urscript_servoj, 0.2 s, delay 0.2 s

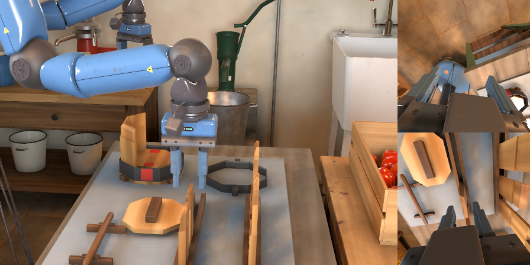R joints 51 11 92 0 -103 -106, 350 -545 155, 0 0 -100, 82 -57 0, 36. L joints -7 20 89 0 -109 27, 545 157 203, 0 0 -100, 34 -94 0, 94. Torso joints 825. Base. Camera -122 -1425 603, 46 82 -34, 88 -48 1
servoj([0.8838, 0.2002, 1.6026, -0.0015, -1.8025, -1.8537]) # right
rq_move(158) # right
servoj([-0.1255, 0.3415, 1.5533, 0.0005, -1.8989, 0.4749]) # left
rq_move(0) # left
set_torso([0.825])
set_base([0.000, 0.000, 0.0000])

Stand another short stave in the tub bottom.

servoj([0.8848, 0.1967, 1.5244, -0.0015, -1.7209, -1.8634]) # right
rq_move(255) # right
